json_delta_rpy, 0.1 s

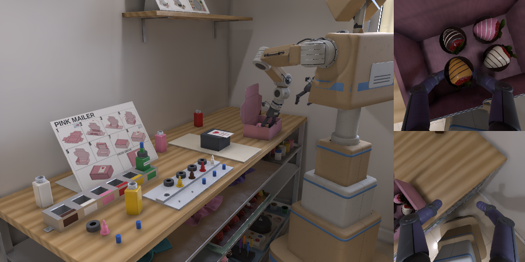R 411 -176 155, 50 -3 -87, -30 -94 -14, 67, tips 0 -42 146, 0 41 147. L 413 123 40, 35 8 -93, 20 -98 0, 43, tips 0 30 146, 0 -30 147. Base. Camera -802 1346 578, 81 -50 -31, -53 -85 -1

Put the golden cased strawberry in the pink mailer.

{"left": {"position": {"x": 0.0, "y": 0.1, "z": -5.4}, "grip": 0.23}}
